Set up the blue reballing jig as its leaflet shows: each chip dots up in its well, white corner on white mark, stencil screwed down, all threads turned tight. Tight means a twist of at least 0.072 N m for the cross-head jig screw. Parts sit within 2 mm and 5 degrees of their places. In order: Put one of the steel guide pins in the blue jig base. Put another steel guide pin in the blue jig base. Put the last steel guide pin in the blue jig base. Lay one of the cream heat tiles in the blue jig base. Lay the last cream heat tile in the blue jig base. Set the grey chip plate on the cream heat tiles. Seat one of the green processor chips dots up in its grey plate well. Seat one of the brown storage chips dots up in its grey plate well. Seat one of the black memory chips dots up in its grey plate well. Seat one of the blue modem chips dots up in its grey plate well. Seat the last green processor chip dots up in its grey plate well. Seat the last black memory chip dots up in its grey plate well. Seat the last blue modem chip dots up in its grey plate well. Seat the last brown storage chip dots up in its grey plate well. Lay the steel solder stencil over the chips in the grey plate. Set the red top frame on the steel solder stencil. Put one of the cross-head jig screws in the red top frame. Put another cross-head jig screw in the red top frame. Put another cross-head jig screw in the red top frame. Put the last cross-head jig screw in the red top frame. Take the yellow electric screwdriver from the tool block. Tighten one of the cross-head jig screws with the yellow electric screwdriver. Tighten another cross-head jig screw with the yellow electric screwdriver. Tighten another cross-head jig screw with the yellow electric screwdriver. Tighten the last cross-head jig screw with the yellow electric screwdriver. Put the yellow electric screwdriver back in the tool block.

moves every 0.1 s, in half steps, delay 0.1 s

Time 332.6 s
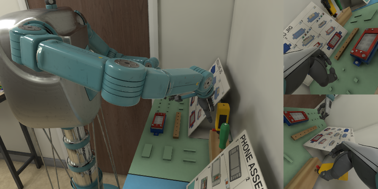C527 R561610423533594491526500597061t516509624i521584625m505585626e486546362 L529639509500600500414501552005t517468607i518439607m507456574e446586557

R545504488t499500500
R532504493m500499500
Rt500501500
R504500499
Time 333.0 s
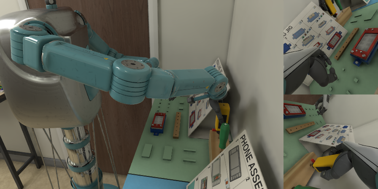C527 R570611421533594492525500597059t515510624i521583625m504584626e489549370 L529639509500600500414501552005t517468607i518439607m507456574e446586557

hold
hold
Rt500501500i500499500m500499500
Rt500506500i500493500m500493500
Rt500512500i500488500m500488500
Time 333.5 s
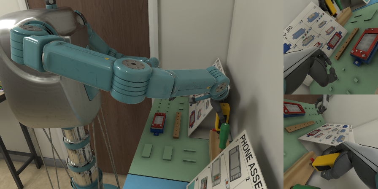C527 R571611421533594491525500597058t515510624i521583625m504583625e489549371 L529639509500600500414501552005t517468607i518439607m507456574e446586557

Rt500511500i500488500m500488500
Rt500510500i500495500m500495500
Rt500500499m500499500
Rt501513497i500492498m500496498
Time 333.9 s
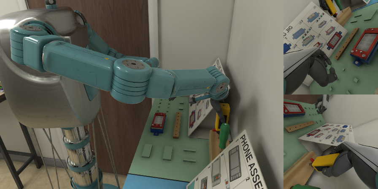C527 R571611421533594491526500597039t515519625i521573626m504573626e489549371 L529639509500600500414501552005t517468607i518439607m507456574e446586557

Rt502524494i500484496m500491497
Rt503530491i499480494m500489496
hold
Rt503531490i499479494m500488496
Rt502530491m500488497
hold
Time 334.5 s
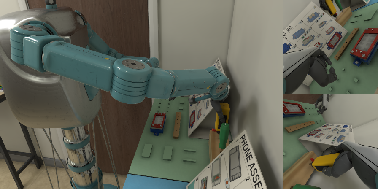C527 R571611421533594491526500597036t515521624i520571625m504572625e489549371 L529639509500600500414501552005t517468607i518439607m507456574e446586557

hold
R500480500
R500460500
R501438501e503462486
R499428501
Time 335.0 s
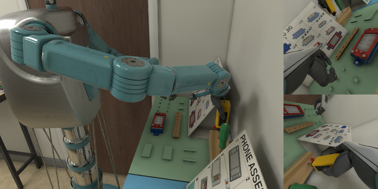C527 R571606421533594491525500597036t515521624i520571625m504572625e489547370 L529639509500600500414501552005t517468607i518439607m507456574e446586557

R496422501
R486428503
R460448509
R432472517
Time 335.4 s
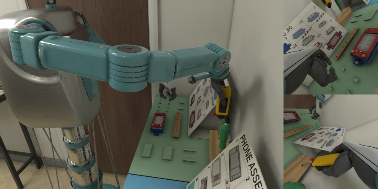C527 R568591421533594491526500597036t515521624i520571625m504572625e489539366 L529639509500600499414501552005t517468607i518439607m507456574e446586557

R410492529e476476448
R401502537500498500500e477478458 Le503496506
R400510550e484484473
R407512560500500500500
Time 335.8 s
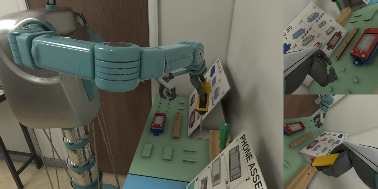C527 R550590428534594491525500597036t515521624i520571625m504572625e484534356 L529639509500600500414501552005t517468607i518439607m507456574e446586558

R413514568
R416514574499500501500
R418514577
R420514575
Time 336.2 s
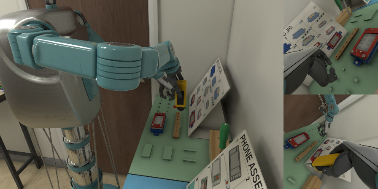C527 R532594443534594490525501597036t515521624i520571625m504572625e485534357 L529639509500600500414500552005t517468607i518439607m507456574e446585558

R423516573500500500500
R427516565499500499500t501531490
R449524546
R472528526
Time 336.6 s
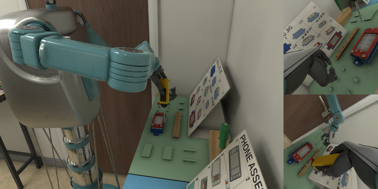C527 R516597458535593489525502597036t515521624i520571625m504572625e489540366 L529639509500600500414500552005t517468607i518439607m507456574e446585558

R489520509 L500500500
hold
hold
hold
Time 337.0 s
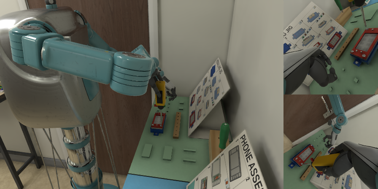C527 R514601459534593489525502597036t515521624i520571625m504572625e490543369 L529639509500600500414501552005t517468607i518439607m507456574e446585558

R503502500500502503500
R504504501500502506500
R501502501501500504500
hold
